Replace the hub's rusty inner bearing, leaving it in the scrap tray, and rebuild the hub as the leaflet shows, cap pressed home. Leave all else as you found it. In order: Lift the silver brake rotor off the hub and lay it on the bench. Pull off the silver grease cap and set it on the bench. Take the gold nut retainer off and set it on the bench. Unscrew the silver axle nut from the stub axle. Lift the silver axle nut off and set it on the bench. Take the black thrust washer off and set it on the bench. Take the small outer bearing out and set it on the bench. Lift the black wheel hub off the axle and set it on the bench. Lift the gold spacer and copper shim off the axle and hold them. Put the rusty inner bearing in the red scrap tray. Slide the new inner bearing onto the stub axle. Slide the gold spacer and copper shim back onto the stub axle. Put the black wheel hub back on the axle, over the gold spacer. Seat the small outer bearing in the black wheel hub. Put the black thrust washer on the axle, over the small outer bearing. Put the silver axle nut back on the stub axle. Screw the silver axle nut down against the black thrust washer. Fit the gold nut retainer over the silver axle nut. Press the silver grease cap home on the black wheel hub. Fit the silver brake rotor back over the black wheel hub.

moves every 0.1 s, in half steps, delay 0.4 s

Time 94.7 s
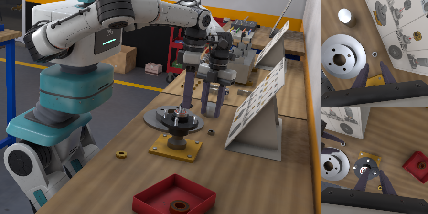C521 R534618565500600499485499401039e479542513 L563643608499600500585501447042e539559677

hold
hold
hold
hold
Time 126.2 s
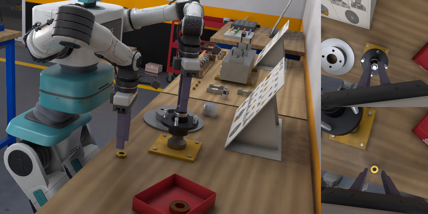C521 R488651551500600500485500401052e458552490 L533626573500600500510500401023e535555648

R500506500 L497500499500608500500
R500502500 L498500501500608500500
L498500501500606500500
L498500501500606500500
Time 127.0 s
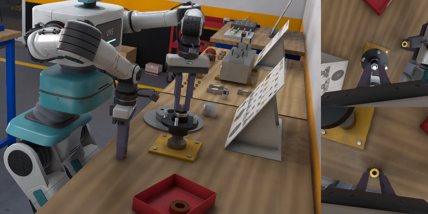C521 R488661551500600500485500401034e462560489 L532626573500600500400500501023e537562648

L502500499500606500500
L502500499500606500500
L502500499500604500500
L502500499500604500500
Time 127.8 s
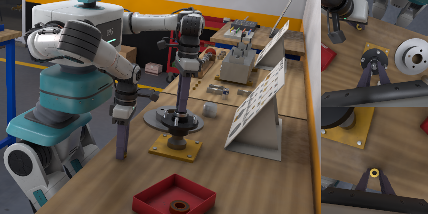C521 R488661551500600500485500401034e462560489 L532626573500600500504500600023e538567648

L503500497500600500500
L503500497500562500500
L501500497500524500500
L499500498
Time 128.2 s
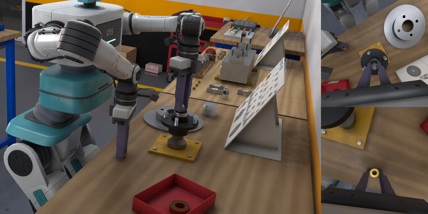C521 R488661551500600500485500401034e462560489 L532626573500600500574500567023e538568648

hold
hold
hold
L499500498500504500517
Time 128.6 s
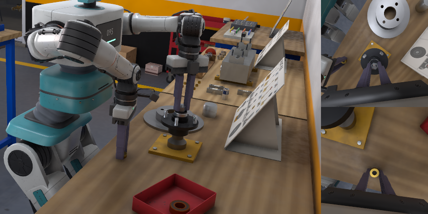C521 R488661551500600500485500401034e462560489 L532626573500600500589500546025e538569647

hold
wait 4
R500494500 L501484502
R500480500 L501454502
R503456501 L509444520500494500536
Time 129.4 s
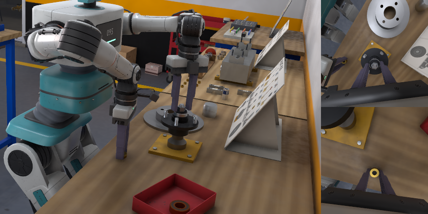C521 R488661551500600500485500401034e462560489 L532626573500600500589500545042e538568647

R505428503 L524462557500482500500
R515412508e479454505 L538488587500472500500
R526408514e490450514 L541504598500468500500
R538412519e505456521 L542514600500468500500
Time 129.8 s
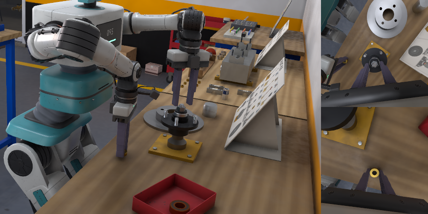C521 R488656551500600500485500401034e460558489 L533618574500600500589500546042e537565648

R549420526e520462527 L542518600502470499500
R561428530e531464536 L541522598503470501500
R568438534 L541526596501470502500
R576448538 L543528595501470502500
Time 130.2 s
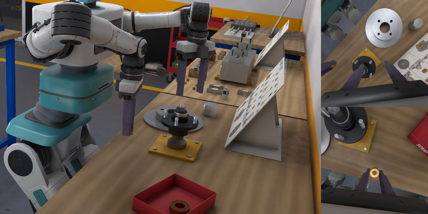C521 R494637554500600500485500401034e458548492 L542618594500600499576500564078e541566669

R581458540 L541528596502468499500
R585468541 L541530596502468499500
R586478543 L540534594500470500500
R581488540 L539538592500470500500
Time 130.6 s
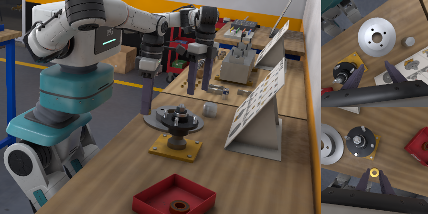C521 R506624560499600500485500401034e464542498 L550623613500600499562501578078e540569684

R568496534 L539540592503470501500e468514561
R546502523 L539544590502470499500e465512558
R520502508 L538548587502470499500e468514549
L532548578500472500500
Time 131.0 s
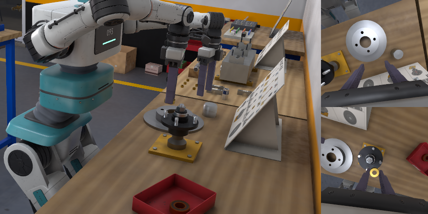C521 R526617570499600500485499401034e479541514 L559631637500600499539501592078e532575706

L527544563500476500500
L518534542502484499500
L508516518
hold
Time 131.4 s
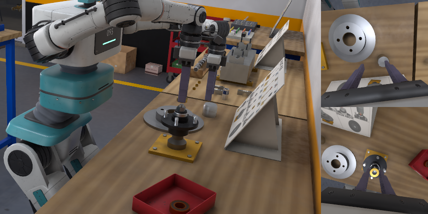C521 R532617573500600500485500401034e483542518 L568641655500600500518501598078e525578717

hold
hold
R500518500 L499528498
R500534500 L499552498
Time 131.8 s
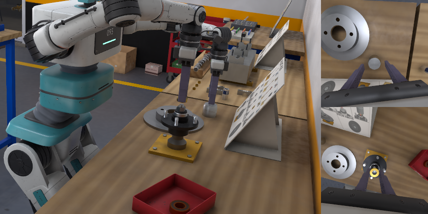C521 R532617573500600500485500401034e483542518 L570645661500600500511500599078e523580720

R501536502 L502552499500498500500
R500528500 L500534500499498498465
R500516500 L500516500499500498500
L500506500
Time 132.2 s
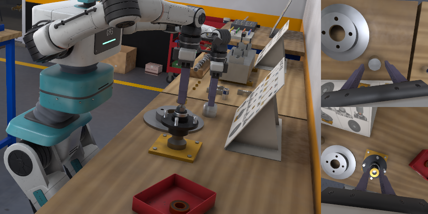C521 R532621573500600500485500401034e483543517 L570651661500600500511500599078e523581719

hold
hold
hold
hold
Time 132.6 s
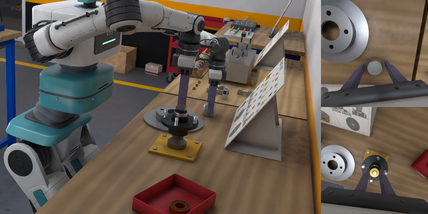C521 R532624573500600500485500401034e484545517 L570656661500600500510500599078e523583719

hold
hold
hold
hold
L503500501
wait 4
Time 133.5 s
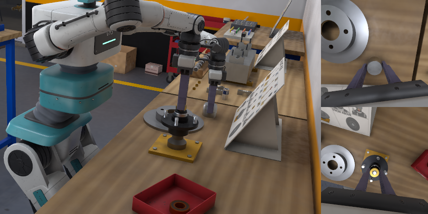C521 R532624573500600500485500401034e484545517 L570656661500600500510500599057e523583719

R503506497
R504506499
R503506501
hold
R499506503
hold
R496506501
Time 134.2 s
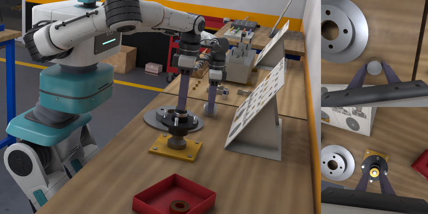C521 R532624573500600500485500401034e484545517 L570656661501600500510500599057e523583719

R496506499
hold
R497506497
R499506496
hold
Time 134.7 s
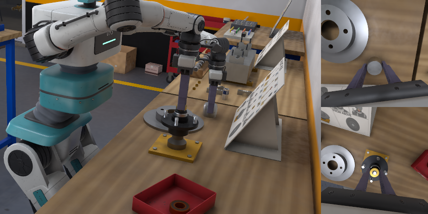C521 R532624573500600500485500401034e484545517 L570656661500600500510500599057e523583719

hold
R503506495500500500500
R505506496
R504506499
R503506503
R500506506
R498506507
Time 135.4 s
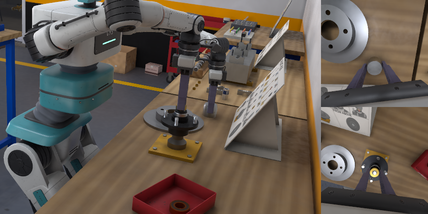C521 R532624573500600500485500401034e484545517 L570656661500600500510500599057e523583719

R495506504
R492506503
R493506498
R494506496
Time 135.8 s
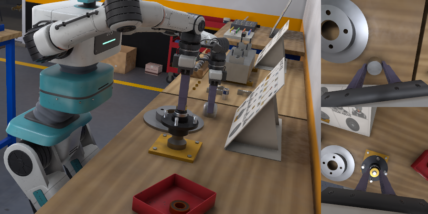C521 R533624573500600499485499401034e484545518 L570656661500600500510500599057e523583719

R496506495
R500506494e498496501
hold
hold
